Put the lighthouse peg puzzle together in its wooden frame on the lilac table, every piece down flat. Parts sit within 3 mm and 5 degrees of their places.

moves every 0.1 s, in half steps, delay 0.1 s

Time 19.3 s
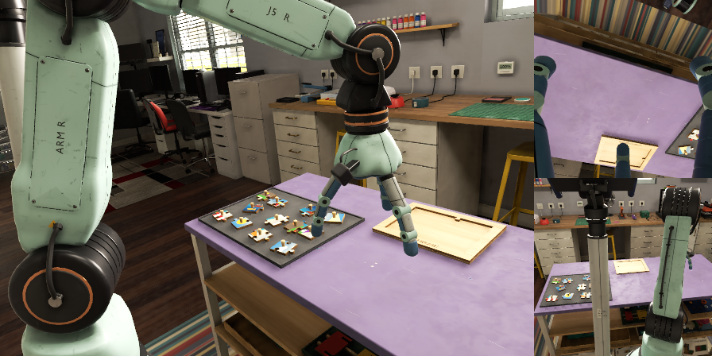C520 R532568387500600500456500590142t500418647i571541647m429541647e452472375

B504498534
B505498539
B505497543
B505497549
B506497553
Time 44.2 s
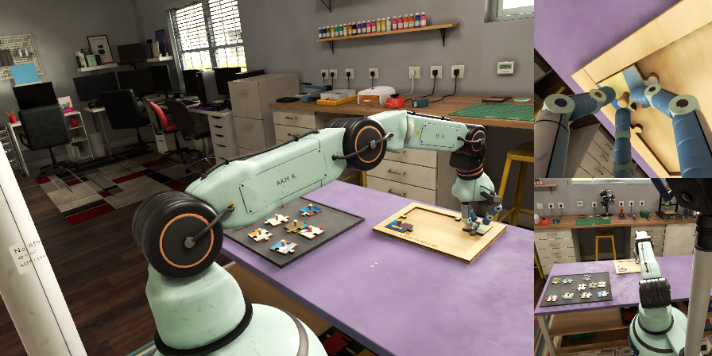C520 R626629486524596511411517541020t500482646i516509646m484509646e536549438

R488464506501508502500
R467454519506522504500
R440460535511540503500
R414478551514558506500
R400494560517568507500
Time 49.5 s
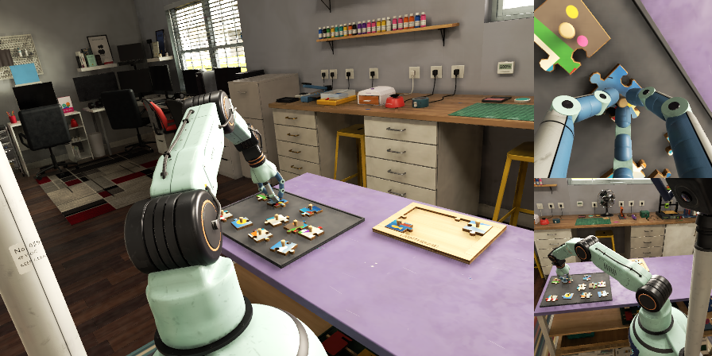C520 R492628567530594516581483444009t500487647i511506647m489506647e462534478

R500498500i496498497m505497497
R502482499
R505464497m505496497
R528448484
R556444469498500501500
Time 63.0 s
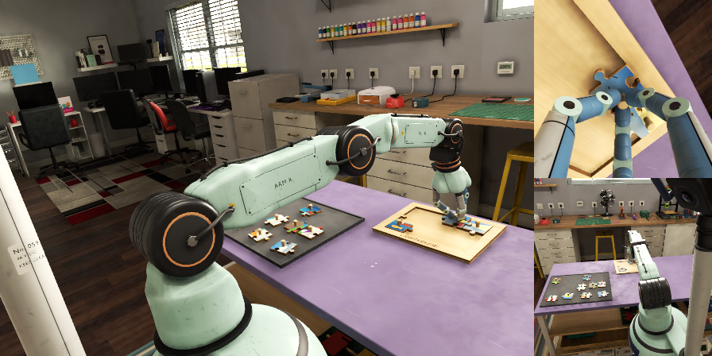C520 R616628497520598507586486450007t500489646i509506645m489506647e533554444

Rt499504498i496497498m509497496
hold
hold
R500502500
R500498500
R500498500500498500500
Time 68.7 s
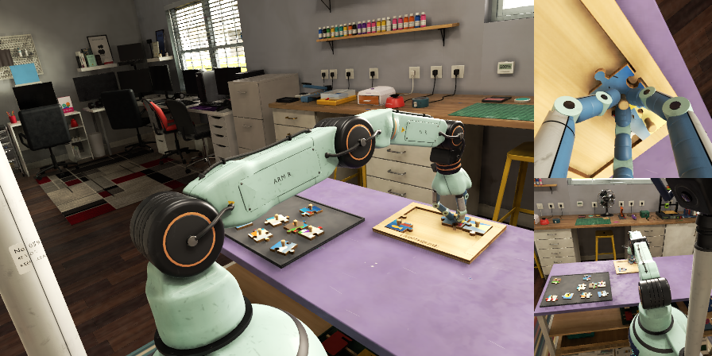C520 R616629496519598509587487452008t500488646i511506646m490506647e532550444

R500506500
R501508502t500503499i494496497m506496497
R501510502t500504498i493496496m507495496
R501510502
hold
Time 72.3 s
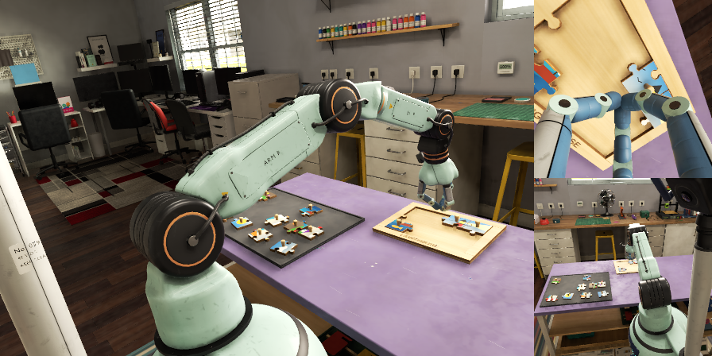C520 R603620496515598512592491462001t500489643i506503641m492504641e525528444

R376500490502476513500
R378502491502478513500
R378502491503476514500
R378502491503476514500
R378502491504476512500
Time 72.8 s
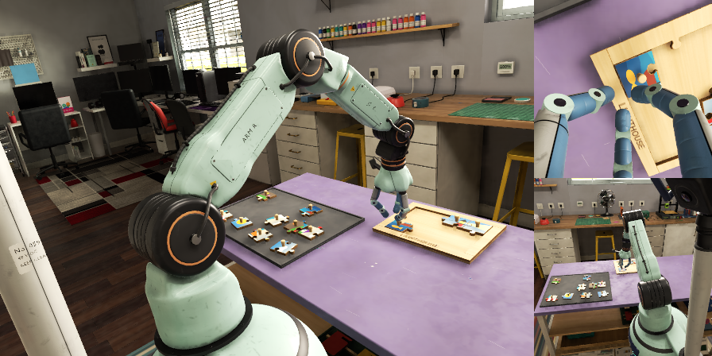C520 R569619494502599517599501483022t500481646i516509646m484509646e509506443

R378502491504476512500
R378502491506476512500
R378502491506476512500
R379502492506476512500
R377502493508476512500
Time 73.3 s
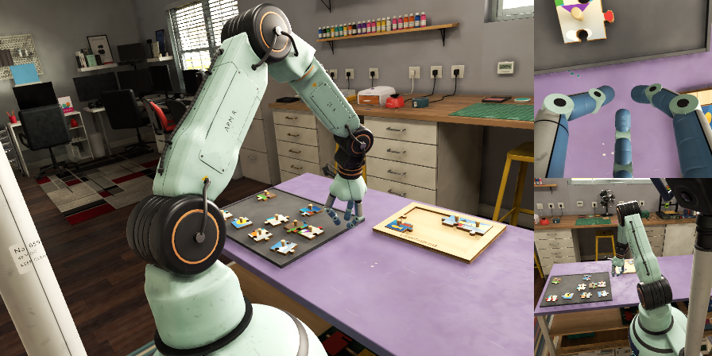C520 R536619491489597521599510505022t500481646i516509646m484509646e495494442

R384502492508476512500
R391502493508476512500
R407502494509480509500
R421504495508484507500
R443508498505490506500
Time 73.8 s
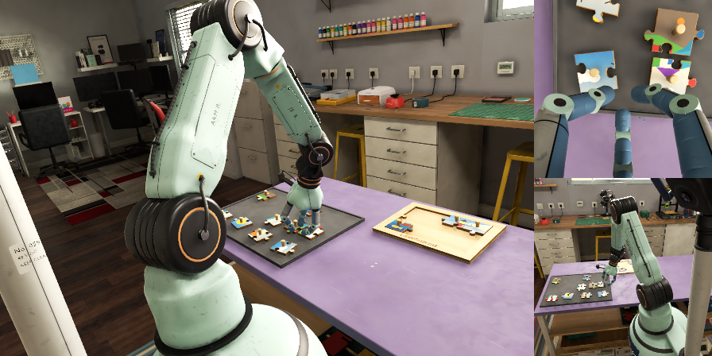C520 R505620489477594525595516527022t500481646i516509646m484509646e483488441

R468512499
R484510499
hold
hold
hold
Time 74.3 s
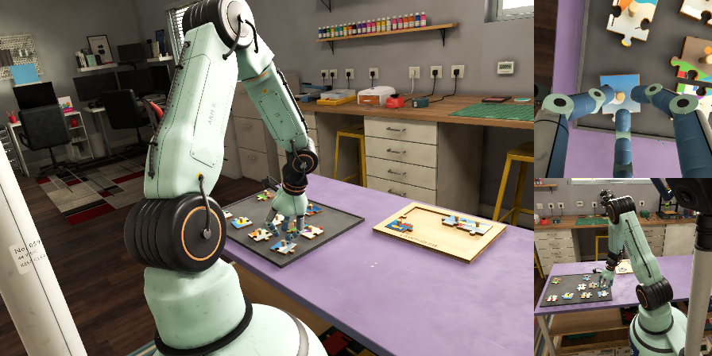C520 R496622489473593526593518531022t500481646i516509646m484509646e480488442

R497510499
R496520500
R496526500
R497526499
R500520500
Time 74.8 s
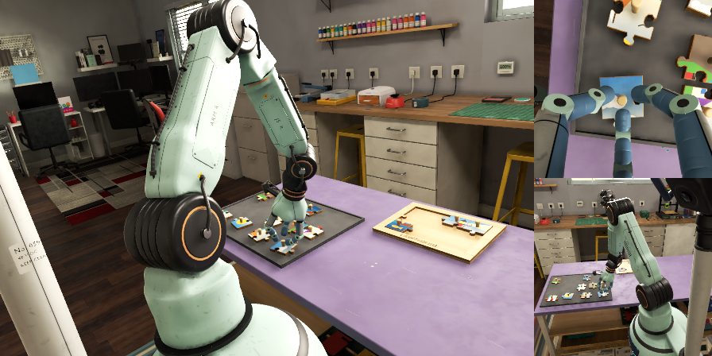C520 R495626488473593526593518531022t500481646i516509646m484509646e481490444

R500514500
R500508500
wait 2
Rm497501502
Rt500505500i496498500m502499501
hold
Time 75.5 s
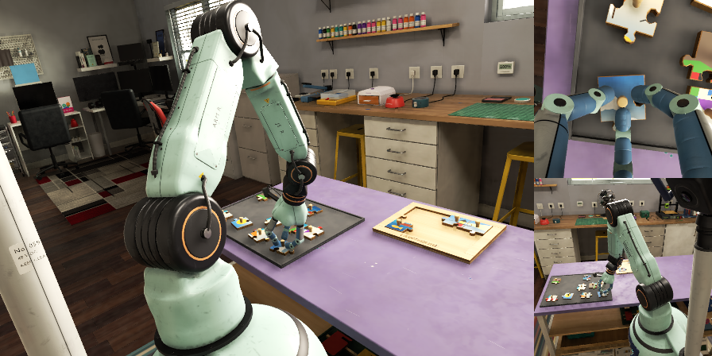C520 R495628488473593526593518531020t500481646i516509646m485508645e482492446

Rt500505500i496498500m503499501
Rt500505500i496498500m503498501
Rt500503500i496498500m503498501
Rt500499500i496498500m504498500
Rt500503499i498499499m502499499
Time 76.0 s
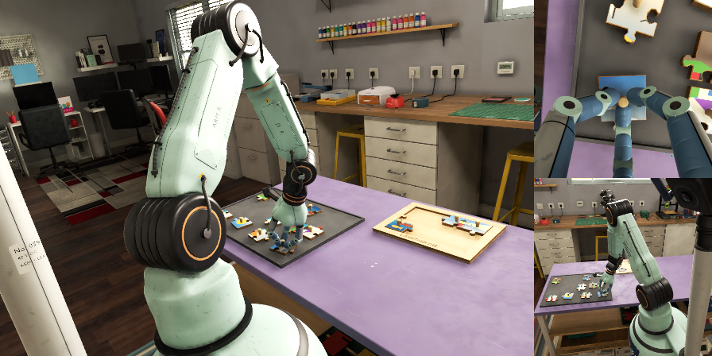C520 R495628488473593526593518531010t500487647i511507647m490506647e482492446

Rt500507497i494496496m505497496
R500494500i493496495m506497496
R500480500m506496496
R510462502500504500500
R530446505498514501500i494496497
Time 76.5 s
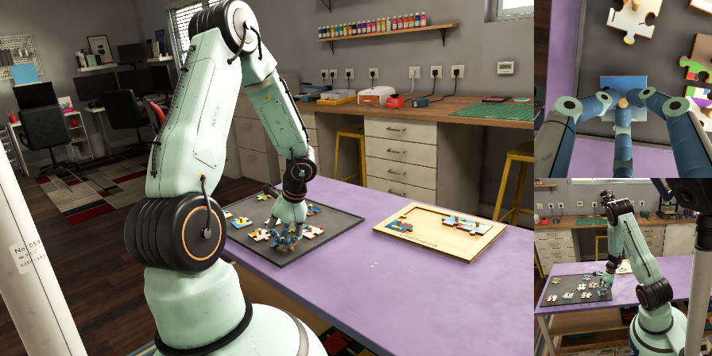C520 R495626488473593526593518531008t500488647i510506646m490506646e481491445

R559446510498528501500
R590468514497540499500
R611488519497548499500
R619498522496550497500
R618500520498550496500
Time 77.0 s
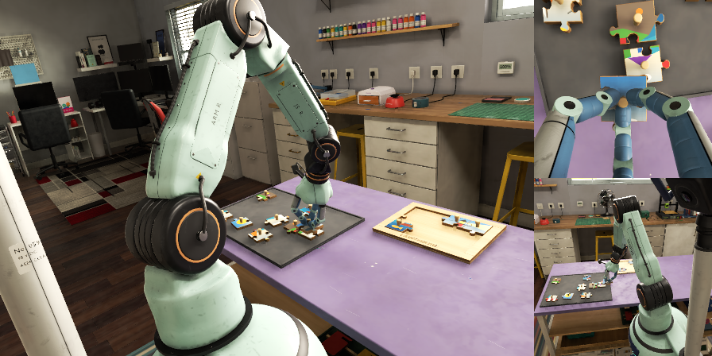C520 R517616492483593531598519498008t500488647i511506646m490506646e485488439

R618500520499552498500
R618500520497552499500
R621500521496552497500
R620500524496552497500
R620500524497552499500
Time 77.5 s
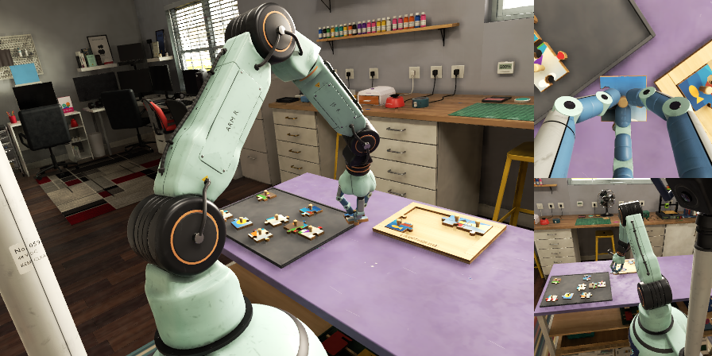C520 R550617498500595532586517452008t500488647i511506646m490506646e498495441

R617500523499550498500
R619500522499552498500
R617500523497550499500
R618500525497550499500t500506497i495495497m505497497
R616502524497552499500
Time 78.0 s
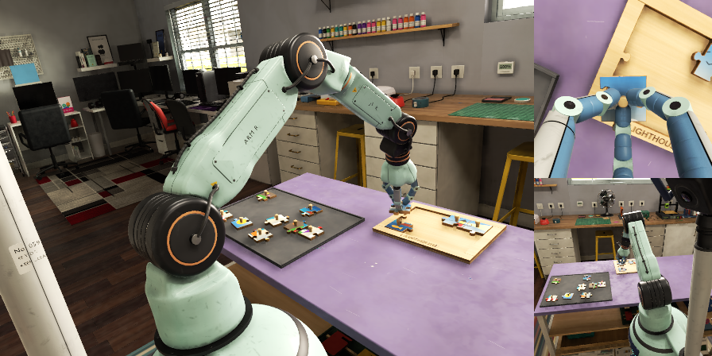C520 R583616504513596527554515418008t500488647i511506646m490506646e512509444

R607506519498552501500
R588516518500546500500
R561532514499536498500
R537540510499524498500
R516534505
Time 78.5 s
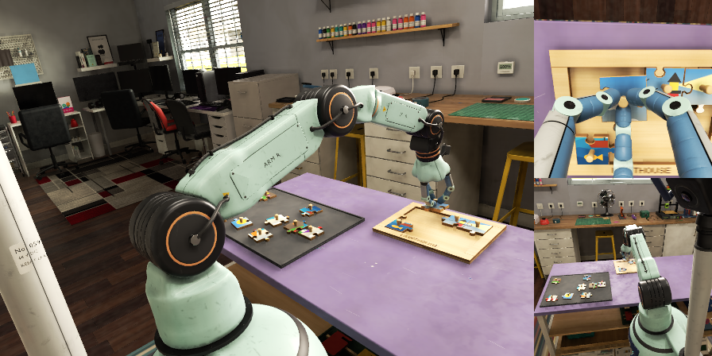C520 R607621507521596517517514402008t500488647i511506646m490506646e525534447

R505522502
R500510500
R498504501
hold
hold
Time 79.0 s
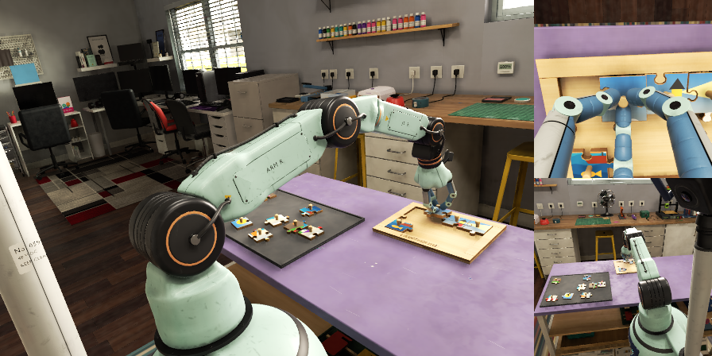C520 R608625508522596517515514402008t500488647i511506646m490506646e526540448

hold
R500502500504500495500
R497504499510500493500
R496504497513500491500
R497502495512500492500
R498502496506502495500
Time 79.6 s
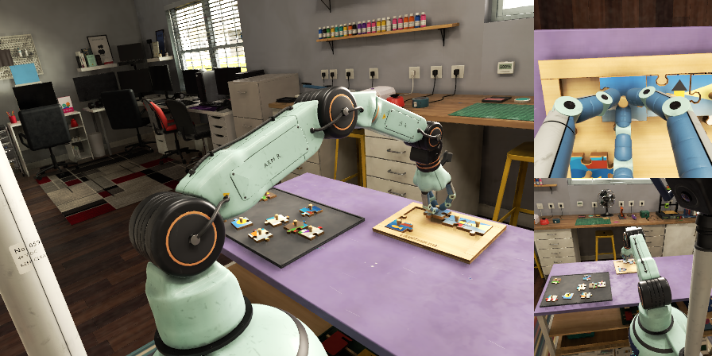C520 R608626508527594523516519403008t500488647i511506646m490506646e525534447

hold
hold
hold
Ri494495497m504496498
R500504500500498500500
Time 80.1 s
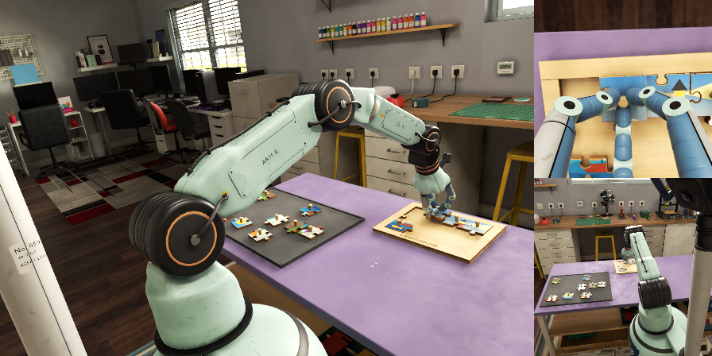C520 R608626507529592525515521404008t500488647i511506646m490506646e524531447

hold
R500504500
R500506500
R500510500
R500510500
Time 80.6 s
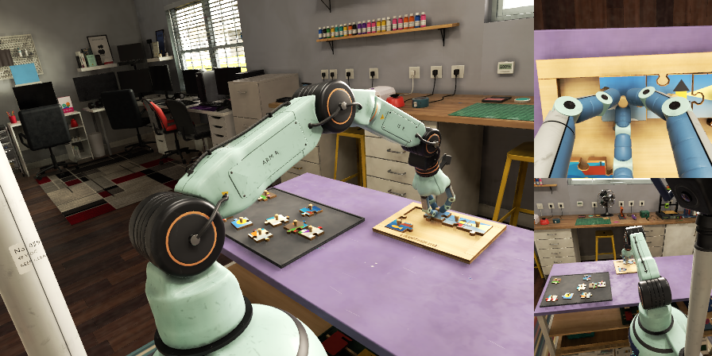C520 R608628507529592525516521404008t500488647i511506646m490506646e524532447

R500510500
hold
R500508500
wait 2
R501502502
R501496502
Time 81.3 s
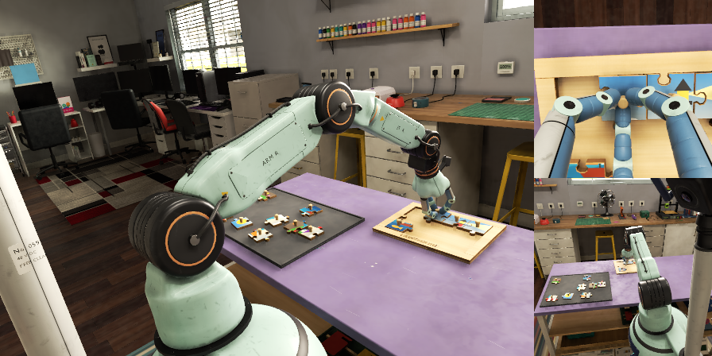C520 R607629507529592526516522404007t500488646i511505646m490505646e524532447

R501490502497500504500
R503486501496500505500
hold
R500498500498500501500i493496496m505496497
hold
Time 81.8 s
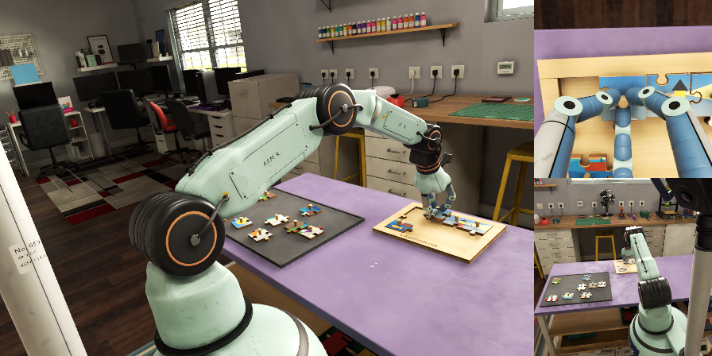C520 R608627507527593523516520403008t500488646i511506647m490506646e525533447

hold
hold
R500498500495498503500
R500496500492496506500
hold
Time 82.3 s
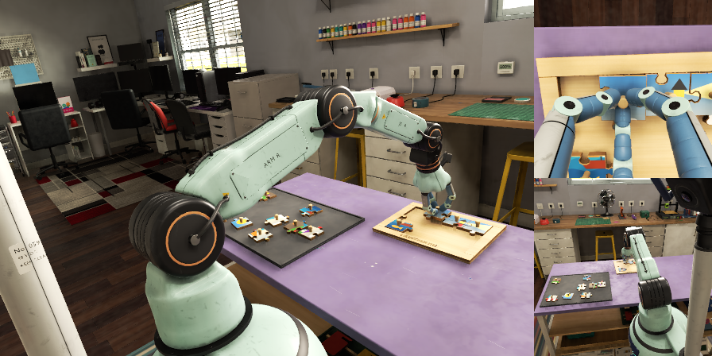C520 R608626507525594521516517403008t500488646i510506646m490506646e525534448

R502500499498498501500
R500500500
hold
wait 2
R500502500
R500504500
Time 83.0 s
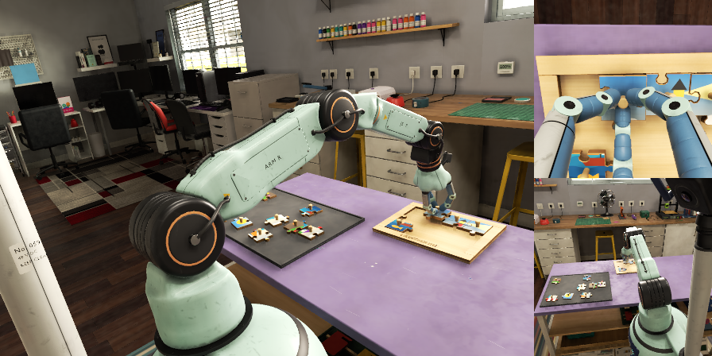C520 R608626507524595520517516403008t500488646i510506646m490506646e526536448

R500504500500498500500
R500504500
R502506499
R500510500
R500510500
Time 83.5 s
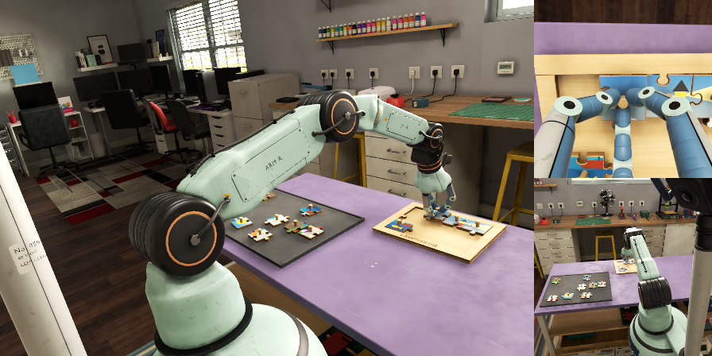C520 R608628507524595520518516403007t500488646i510506646m490505646e526537448

R501508502m506497497
R501506502
R500504500
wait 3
R500502500t500504498i495497497m504498498
Rt500501499i498499499m501499499
Rt500499500i501501500m499501500
Rt500497500i503502500m497502500
Rt500495500i504502500m495503500
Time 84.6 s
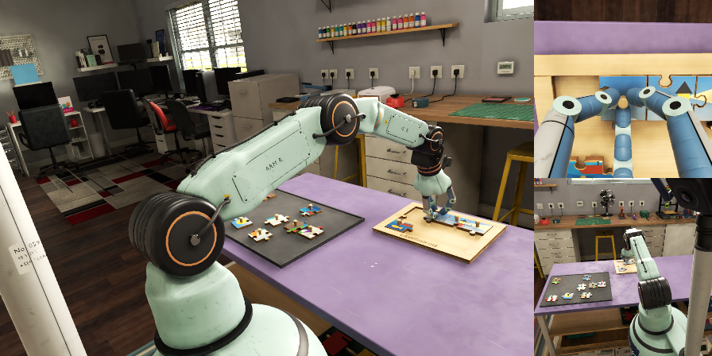C520 R608629507524595520518516403009t500487646i511506646m490506646e526538448

Rt500494500i505503500m493504501
Rt500496500m493504502
Ri502501500m493504502
R500500500m493504503
R500488500m492504503
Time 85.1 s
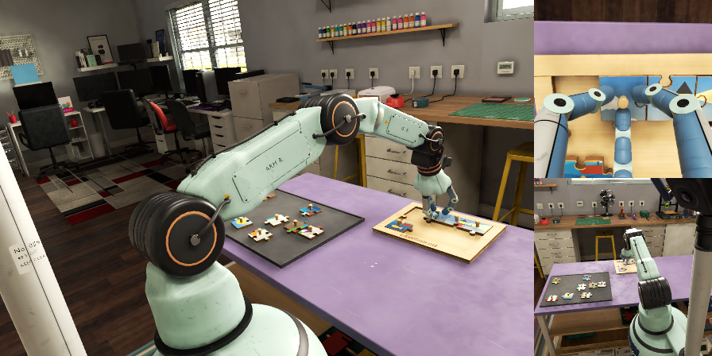C520 R608629508524595520518516403020t500481646i517509646m486508645e526539448

R496472500498498501500m492504503
R475456504496486500500m498501501
R448450509489472501500m503499499
R416462516484454499500m504498499
R392484522480438501500
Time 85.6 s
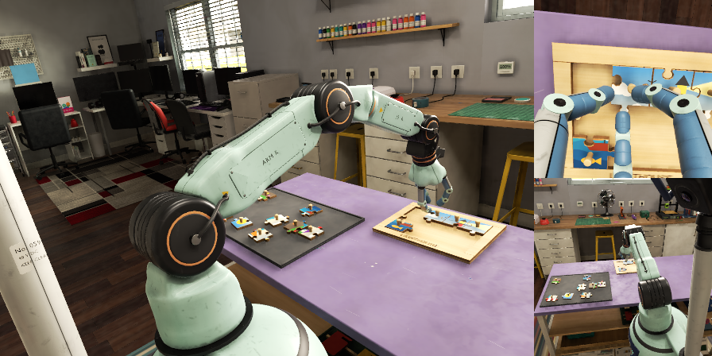C520 R602621508521596519528513405025t500481646i517509646m480511647e522530448

R381498523479432502500
R381500523479430504500
R381500523482432505500
R381500523485432506500
R379500524486430507500
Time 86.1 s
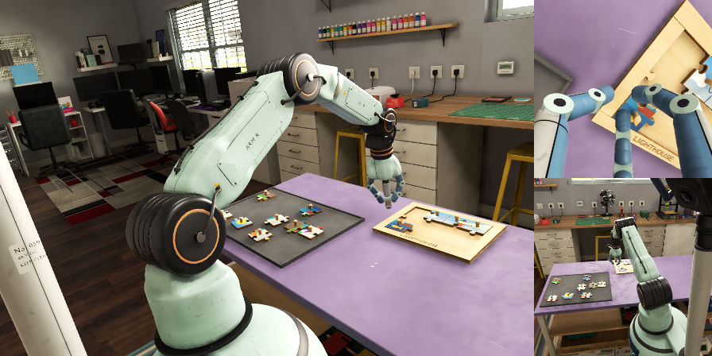C520 R571619514511599512579499438022t500481646i517509646m483510647e507517454

R382500524487430509500
R382502524489430510500
R381502523492430511500
R381500523492430511500
R379500524493428513500
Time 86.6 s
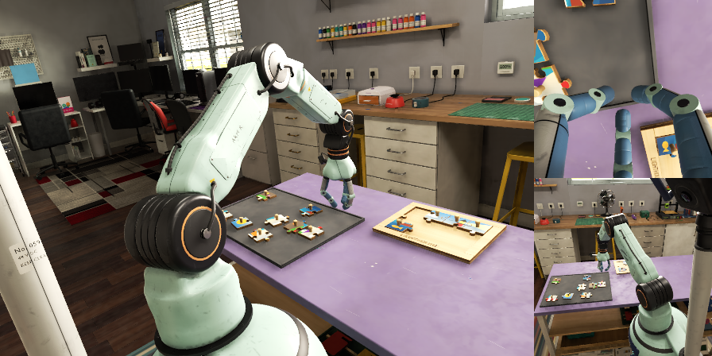C520 R538619520499600504600501500022t500481646i517509646m483510647e493511459

R381500523497430515500
R379500524499430516500
R379500524499430516500
R381500523500430518500
R381500523503432519500
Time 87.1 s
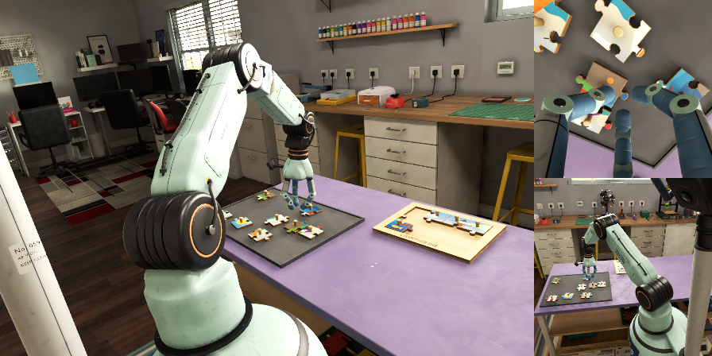C520 R505619526487599495577513562022t500481646i517509646m483510647e480510464

R383502522506432520500
R391502520506432521500
R402502519508436520500
R419504517506448517500
R433504514506462512500
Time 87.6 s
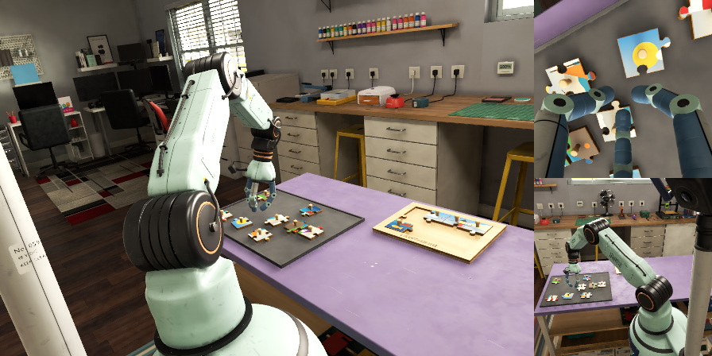C520 R474619532475596487522518596022t500481646i517509646m483510647e468513469

R457508508505480509500
R475510504
R489508501
hold
hold
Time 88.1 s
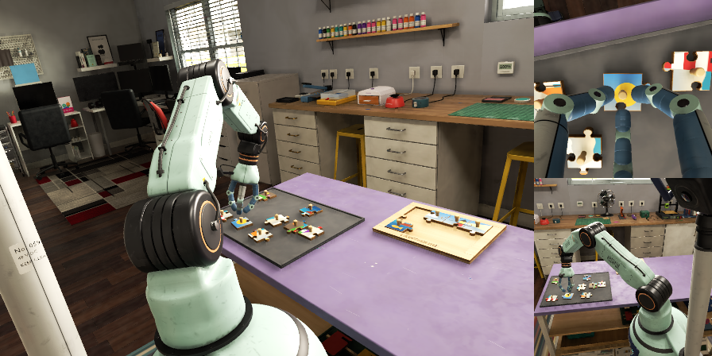C520 R463621534471595485503516599022t500481646i517509646m483510647e464516471

hold
hold
R500510500
R500520500
R500528500
R500528500
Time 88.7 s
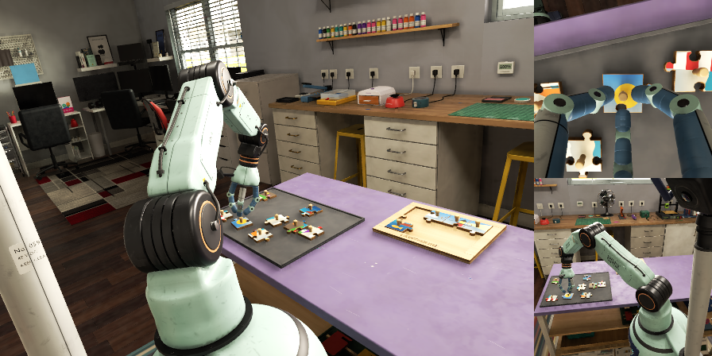C520 R463623534471595485503516599022t500481646i517509646m483510647e464517471

R500524500
R500516500
R500508500
hold
hold
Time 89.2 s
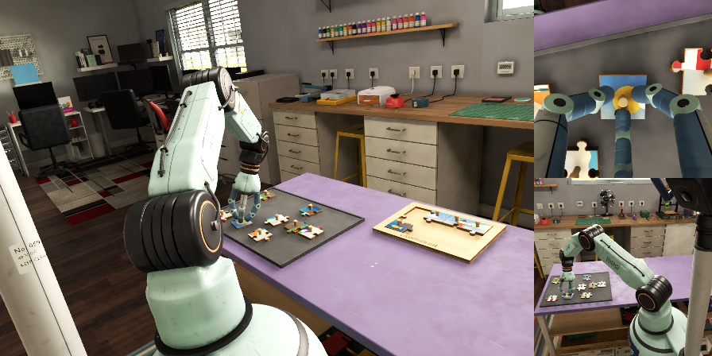C520 R463628534471595486503516599022t500481646i517509646m484509646e465520473

Rt500505500i496498500m503498500
hold
Rt500505500i496498500m504498500
Rt500505500i496498500m504498500
Rt500505500i496498500m504498500
Rt500499500i500499500m504498500
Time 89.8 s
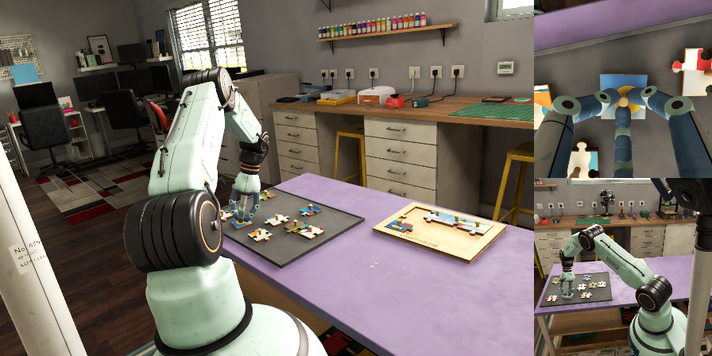C520 R463629534471595485503516599011t500487647i512507647m488507646e465520473

Rt500501499i498499499m501499499
Rt500505498i494496497m504497498
Rt500507497i493496496m504497497
Rt500505498i494497497m504498498
R500492500
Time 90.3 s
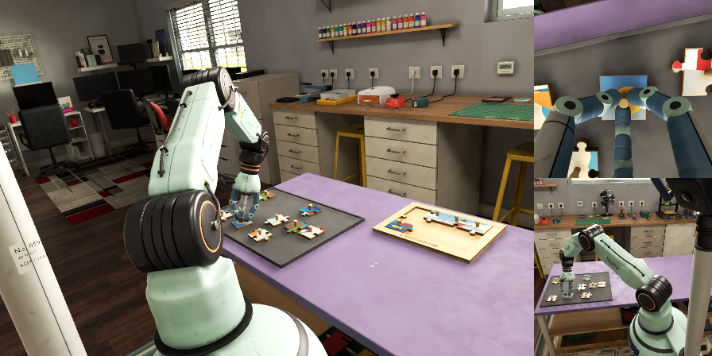C520 R463629534471595485503516599008t500489646i511507647m490506646e465520473

R500478500i495497498
R511462499500508500500
R531446495500522500500
R561448491500538500500
R592468487500556500500
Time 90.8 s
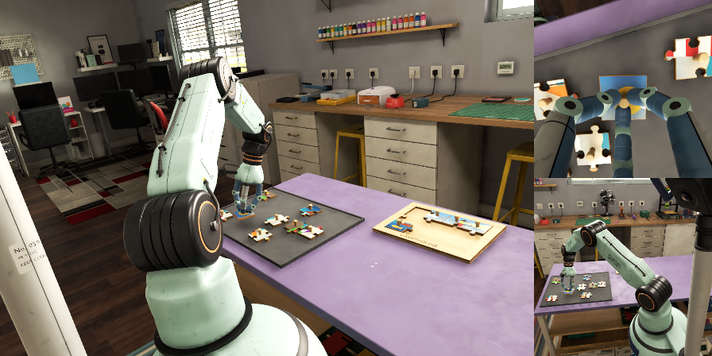C520 R468619534470595489515516598008t500489646i511507647m490506646e466515470

R612488485499566498500
R619498486499568498500
R616500485500568500500i494496496m505497497
R618500484500570500500t500505498i493495496m506497497
R618500484499570498500m506496497
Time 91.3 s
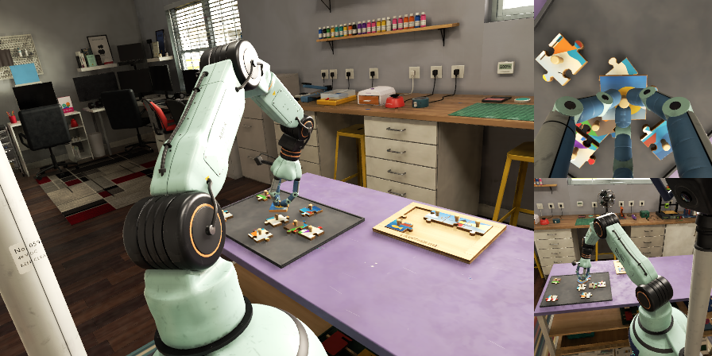C520 R498617530469595509569516570008t500489646i511507647m490506646e480508462

R618500484499570498500
R618500484499570498500
R614500486499568498500m506497497
R617498487499570498500
R614500486499568498500
